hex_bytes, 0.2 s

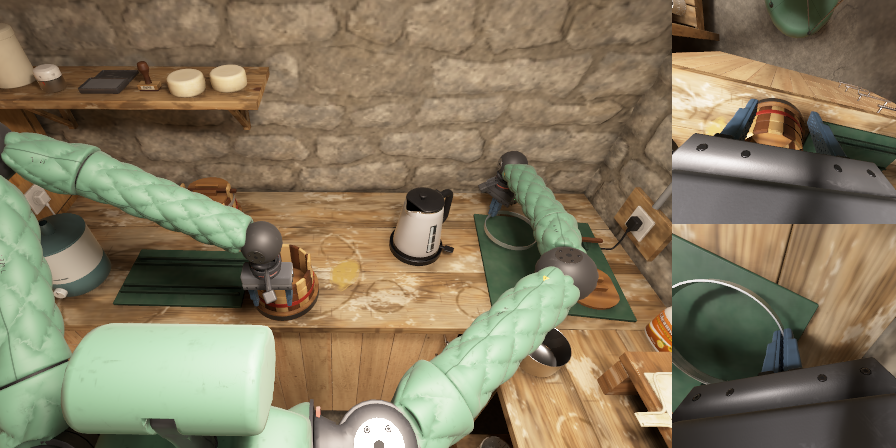R 567 911 992, -1 100 0, -50 -1 87, 2. L -156 774 524, 0 100 0, -100 0 0, 70. Base. Camera 1873, 0 70 71, 100 0 0

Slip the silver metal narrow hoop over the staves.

8098005428087E884DFEF8008008008008008005C0800800800
